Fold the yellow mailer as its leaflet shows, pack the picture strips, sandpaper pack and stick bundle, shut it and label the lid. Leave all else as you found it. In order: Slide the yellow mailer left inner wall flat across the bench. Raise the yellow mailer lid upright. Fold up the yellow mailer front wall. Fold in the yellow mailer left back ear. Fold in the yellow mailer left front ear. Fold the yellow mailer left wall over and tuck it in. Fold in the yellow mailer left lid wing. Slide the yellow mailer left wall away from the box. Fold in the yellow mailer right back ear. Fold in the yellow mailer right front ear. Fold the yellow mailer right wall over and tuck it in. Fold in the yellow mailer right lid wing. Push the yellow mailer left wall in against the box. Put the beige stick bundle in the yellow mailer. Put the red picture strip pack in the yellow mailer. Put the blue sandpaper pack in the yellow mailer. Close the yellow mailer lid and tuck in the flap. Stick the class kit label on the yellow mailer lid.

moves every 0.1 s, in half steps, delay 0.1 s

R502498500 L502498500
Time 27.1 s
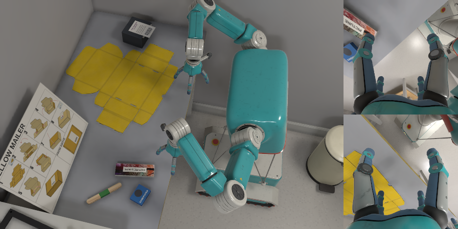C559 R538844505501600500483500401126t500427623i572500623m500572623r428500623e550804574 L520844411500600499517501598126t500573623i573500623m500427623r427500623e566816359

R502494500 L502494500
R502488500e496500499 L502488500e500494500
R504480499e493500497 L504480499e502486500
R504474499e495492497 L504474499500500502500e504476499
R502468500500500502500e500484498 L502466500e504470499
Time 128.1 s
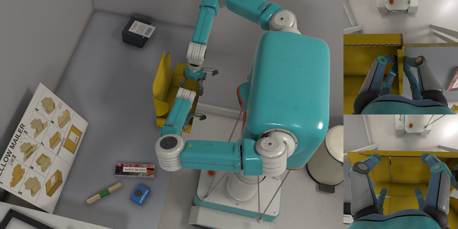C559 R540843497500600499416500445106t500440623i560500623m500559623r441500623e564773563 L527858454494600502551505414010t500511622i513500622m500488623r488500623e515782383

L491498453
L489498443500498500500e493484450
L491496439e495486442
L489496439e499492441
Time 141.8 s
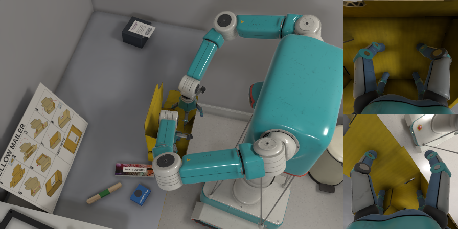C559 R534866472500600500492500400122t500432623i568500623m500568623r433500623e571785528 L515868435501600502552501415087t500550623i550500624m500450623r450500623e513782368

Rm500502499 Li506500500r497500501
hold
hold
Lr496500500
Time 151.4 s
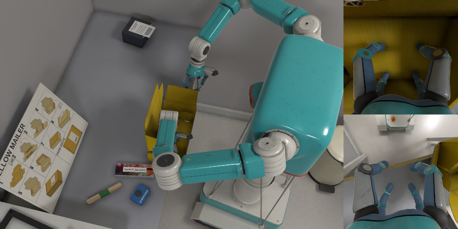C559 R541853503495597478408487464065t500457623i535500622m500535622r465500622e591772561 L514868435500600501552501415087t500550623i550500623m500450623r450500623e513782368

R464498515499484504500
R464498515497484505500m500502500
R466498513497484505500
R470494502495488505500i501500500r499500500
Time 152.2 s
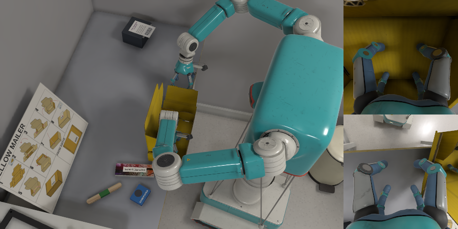C559 R529851502494596471416479450074t500456623i543500623m500544623r457500623e587775557 L514868435500600501552501415087t500550623i550500623m500450623r450500623e513782368

R486466448504500499500e468474471
R485460442508500499500
R484458436512500498500
R483466430513500495500
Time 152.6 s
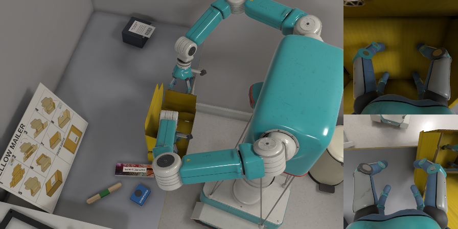C559 R526842489494597476416482448074t500456623i543500623m500544623r457500623e579769549 L514868435500600501552501415087t500550623i550500623m500450623r450500623e513782368

R482476426515500495500
R483488430518500497500
R484500436518500497500
R485512444517500495500
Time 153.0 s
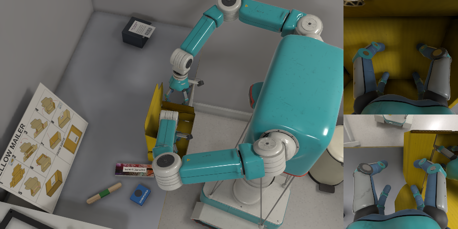C559 R523839476497599487416490447074t500456623i543500623m500543623r457500623e571766536 L514868435500600501552501415087t500550623i550500623m500450623r450500623e513782368

R487520454517500495500
R491524465514500497500
R494522477508500499500i502500500e488506456
R496514489504500499500m500502500e493504475
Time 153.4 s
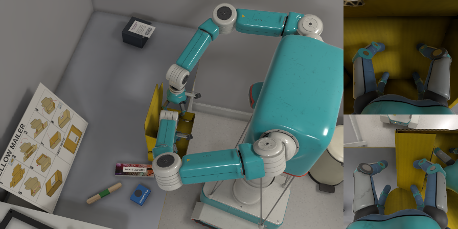C559 R521844467500600498416499446073t500456623i542500623m500542623r457500623e566768521 L514868435500600501552501415087t500550623i550500623m500450623r450500623e513782368

R497504496502500500500
hold
Ri503500501m500502500
R500502500m500503500
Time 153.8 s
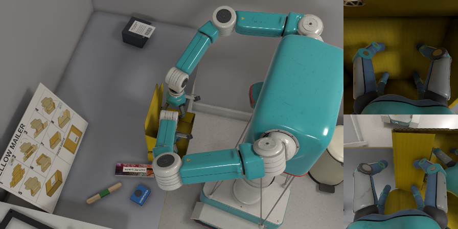C559 R520845466500600500416500446073t500456623i543500623m500543623r457500623e565768518 L514868435500600501552501415087t500550623i550500623m500450623r450500623e513782368

R499514496 Lr494500501
R499528494m500501500
R497538496i503500500m500499500 Lm500499500
R498542502
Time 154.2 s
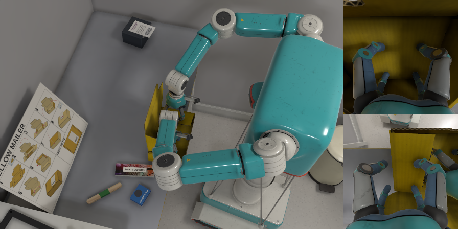C559 R520849465500600500416500446075t500456623i544500623m500545623r457500623e565770517 L514868435500600501552501415087t500550623i550500623m500450623r450500623e513782368

R501544508
R502542512
R502542510 Li510500500m500501500
R500542508i499500500 Lm500501500
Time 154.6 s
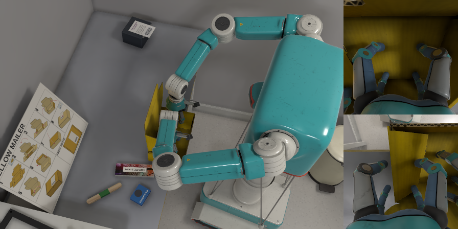C559 R521859467500600499416499446075t500456623i546500623m500545623r457500623e566777516 L514868435500600501552501415087t500550623i550500623m500449623r450500623e513782368

R500536508i498500500
R500530508m500498500
R501518508i498500500 Lr493500500
R501508508i498500500e500498502
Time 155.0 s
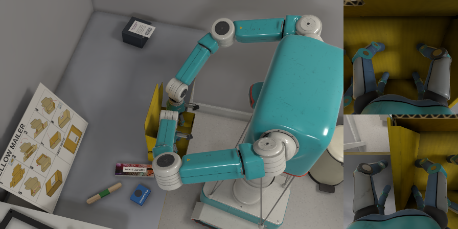C559 R521865468500600500416500446075t500456623i545500623m500545623r457500623e566781515 L514868435500600501552501415087t500550623i550500623m500450623r450500623e513782368

Ri497500500m500497501
hold
hold
Rt500505500i499500500m500499500r505500500
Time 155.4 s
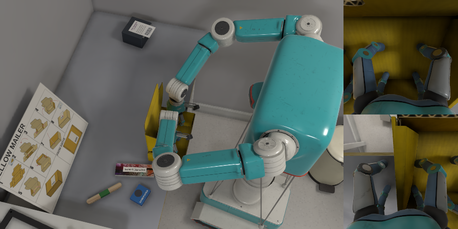C559 R521866469500600500416500446074t500456623i544500623m500544624r457500623e566781516 L514868435500600501552501415087t500550623i550500623m500450623r450500623e513782368

Ri501500500m500500499
Rt500505500r505500500 Lm500499500
Rt500505500r505500500 Lm500499500
Rt500505500r505500500 Lm500499500
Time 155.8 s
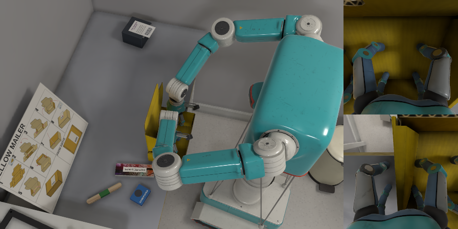C559 R521866469500600500416500446070t500462623i545500623m500545623r461500623e566781516 L514868435500600501552501415087t500550623i550500623m500450623r450500623e513782368

Rt500505500r505500500 Lm500499500
Rt500505500r505500500 Lm500500501
Rt500505500r505500500 Lm500500501
Rt500505500r505500500 Lm500499500
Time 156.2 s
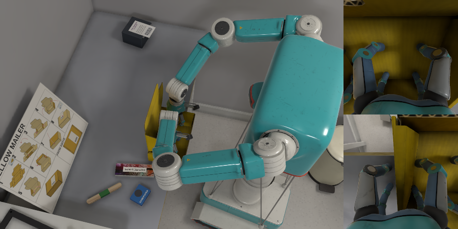C559 R521866469500600500416500446063t500469623i545500623m500545623r467500623e566781516 L514868435500600502552501415087t500550623i551500623m500450623r449500623e513782368

Rt500505500r505500500 Li509500500m500499500
Rt500505500r506500500 Li507500500m500499500
Rt500505500r506500500
Rt500505500r506500500 Li504500501r497500501
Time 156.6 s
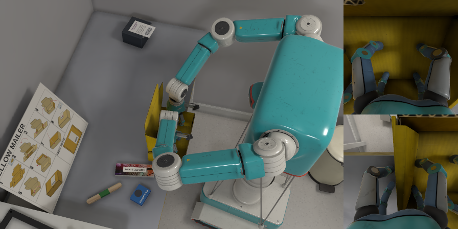C559 R521866469500600500416500446057t500475623i545500623m500545623r474500623e566781516 L514868435500600502552501415086t500550623i554500623m500450623r447500623e513782368

Rt500505500r506500500
Rt500505500r506500500 Li502500501r499500501
Rt500505500r506500500 Li501500501
Rt500505500r506500499 Lr500500501
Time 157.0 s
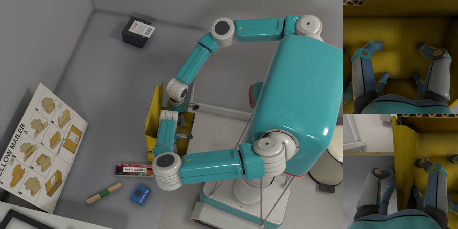C559 R521866469500600500416500446051t500480623i545500623m500545623r479500624e566781516 L514868435500600502552501415086t500550623i554500623m500450623r446500623e513782368

Rt500505500r506500499 Li500500501m500498500r501500501
Rt500505500r506500500 Li499500501
Rt500501500i499500500r501500500 Li498500501r502500501
Rt500510494i481500497m500481497r515500492 Li497500501r503500501
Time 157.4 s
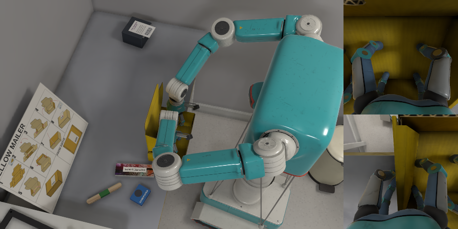C559 R521866469500600500416500446047t500485624i545500623m500545623r485500624e566781516 L514868435500600502552501415086t500550623i554500623m500450623r446500623e513782368

Rt500518488i467500491m500467491r526500482
Rt500519487i468500490m500468490r527500480 Li496500501r504500501
Rt500517489i474500492m500474492r525500482 Li495500501r505500501
Rt500518488i477500492m500476492r527500479 Li494500501r506500501
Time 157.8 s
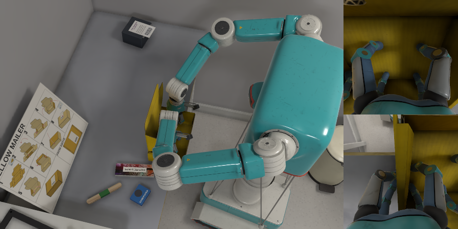C559 R521866470500600500416500446022t500492619i527500620m500527620r492500620e566781516 L514868435500600501552501415086t500550623i554500623m500450623r446500623e513782368

Rt500517488i482499493m499481493r527499478 Li493500501m500498500
Rt500517487i485499494m499484493r528499475 Lr507500501
Ri488498495m498487494r526500476 Li492500501r508500501
Ri489497495m498487494r526499476 Li491500501r509500501
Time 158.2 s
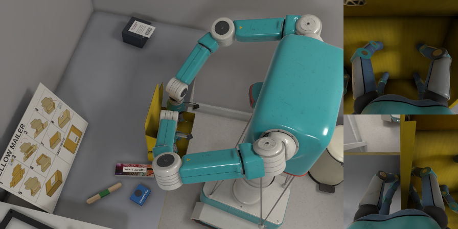C559 R521866470500600500415500447012t500494618i520500618m500520618r494500619e566781516 L514868435500600501552501415087t500550623i554500623m500450623r446500623e513782368

Rt499516487i489497495m498487494r526499475 Li490500501
Rt500509494i494498498m499493497r515499489 Lr510500501
Rt500500501i499500500m500499500r501500500 Li489500501r511500501
Rt500499500i501500500m500501500r499500500 Li488500501r512500501
Rt500498499i503500500m500503500r498500500 Li487500501
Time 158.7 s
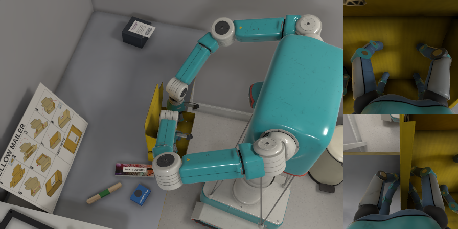C559 R521866470500600500415500447014t500493619i520500619m500520619r492500620e566781516 L514868435500600501552501415087t500550623i554500623m500450623r446500623e513782368

Ri502500500 Lr513500501
Li486500501r514500501
Ri499500500m500499500 Li485500501
Rt500502499i497500500m500497500r501500499 Lr515500501
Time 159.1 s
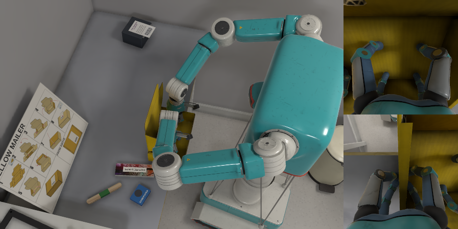C559 R521866470500600500416500446019t500490619i522500619m500522619r490500620e566781516 L514868436500600501552501415087t500550623i554500623m500450623r446500623e513782368

R499490494t500488502i505500502m500505502r487500501 Li484500500r516500500
R499480494t500482503i507500503m500507503r481500502 Li483500500r517500500
R499462496t500480503i507500503m500506503r479500502 Li483500500
R498446500t500490502i503500502m500503502r489500502 Li484500501m500498501r516500501
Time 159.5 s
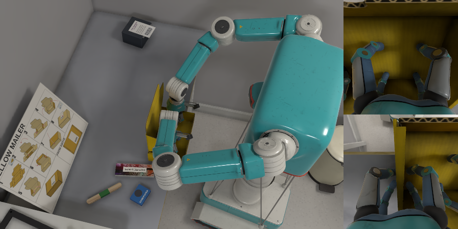C559 R521863469500600500416500446036t500477621i526500621m500526621r477500621e566780516 L514868436500600502552501415087t500550623i552500623m500450623r448500623e513782368

R500440500t500497502i502500502m500501502r497500502 Li484500501
R500444500t500501501m500501501r501500501
R501456504 Li487500500
R501474514 Li489500500m500499500r511500500
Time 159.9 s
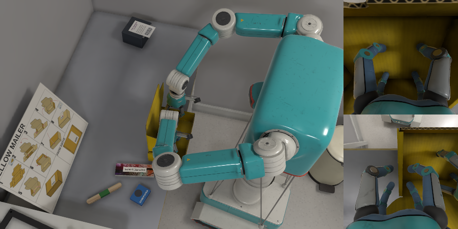C559 R521851469500600500416500446044t500471623i529500623m500528623r471500623e566773519 L515868436500600502552501415088t500550623i547500623m500449624r453500623e513782368

R504486520 Li491500500r509500500
R504490524e506486523 Li492500500
R503496518e505490517 Li493500500r508500500
R501506508e503500507 Li494500501m500500499r507500501
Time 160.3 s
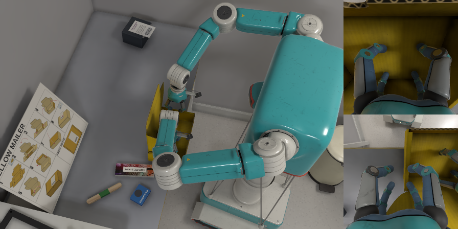C559 R522848474500600500416500446044t500471623i529500623m500528623r471500623e566769524 L514868436500600502552501415088t500550623i546500623m500449624r454500623e513782368

R500512502 Lr506500501
R498512500 Li495500501m500501499
R498514498 Li496500501m500501500r504500500
R498516500 Li497500501
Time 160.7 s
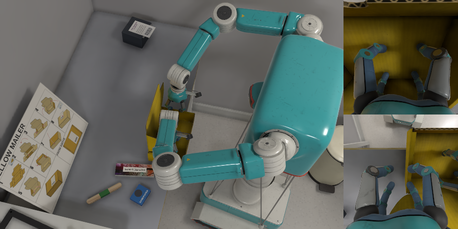C559 R522850474500600500416500446044t500471623i528500623m500528623r471500623e567770524 L514868436500600501552501415087t500550623i546500623m500449623r454500623e513782368

R498520500 Li498500502r503500501
R498524502m500500501 Li499500501r502500501
R500524502i501500502m500501502 Li500500501
Li501500501r501500501
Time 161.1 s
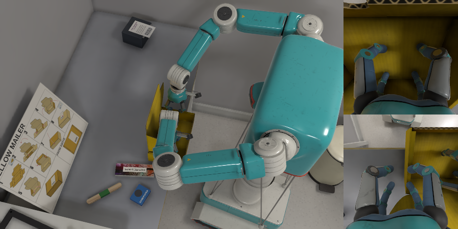C559 R522851474499600498416499446043t500471623i528500621m500528622r471500623e567771524 L515868436500600502552501415087t500550623i545500623m500450623r453500623e513782368

Li502500501
Ri502500503m500502503 Li503500501r500500501
R500524502 Li504500501r499500501
R500518502m500503503 Li505500501
R501506504 Li506500501r498500501
R503494504i503500503m500504502 Li507500501r497500501
